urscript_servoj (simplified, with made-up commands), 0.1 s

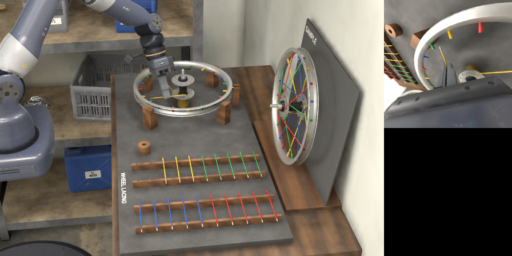R joints -26 45 84 -28 55 -145, 529 138 98, 17 -35 -92, -11 92 -37, 1. Torso joints 542. Base. Camera 334 -1432 1036, 14 82 -56, 98 -17 0
servoj([-0.4625, 0.7800, 1.4633, -0.4932, 0.9555, -2.5232])
rq_move(252)
set_torso([0.542])
set_base([0.000, 0.000, 0.0000])

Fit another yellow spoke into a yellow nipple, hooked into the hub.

servoj([-0.4760, 0.7863, 1.4589, -0.5025, 0.9617, -2.5048])
rq_move(254)
set_base([0.000, 0.000, 0.0001])
